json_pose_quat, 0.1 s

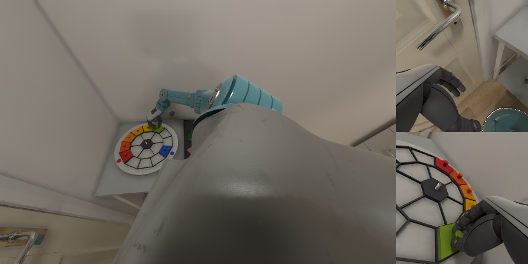R 456 -510 50, 0 0 -100, 84 55 0, 4, tips 15 36 124, 24 56 126, 6 53 125. L 312 109 172, -37 -30 -88, -87 -22 44, 60, tips 15 -9 124, 21 -84 125, 4 -84 125. Base. Head -73 52. Camera 57 -72 672, 18 -59 -78, -96 -29 0
{"right": {"position": [0.456, -0.510, 0.050], "rotation": [0.000, 0.475, 0.880, 0.000], "gripper": 0.004, "thumb": [0.015, 0.036, 0.124], "index": [0.024, 0.056, 0.126], "middle": [0.006, 0.053, 0.125]}, "left": {"position": [0.312, 0.109, 0.172], "rotation": [0.237, 0.778, -0.578, -0.061], "gripper": 0.060, "thumb": [0.015, -0.009, 0.124], "index": [0.021, -0.084, 0.125], "middle": [0.004, -0.084, 0.125]}, "base": [0.000, 0.000, 0.000], "head": [-1.275, 0.902]}

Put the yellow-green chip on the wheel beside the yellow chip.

{"right": {"position": [0.456, -0.510, 0.045], "rotation": [0.000, 0.476, 0.880, 0.000], "gripper": 0.000, "thumb": [0.016, 0.044, 0.121], "index": [0.022, 0.049, 0.123], "middle": [0.006, 0.050, 0.124]}}
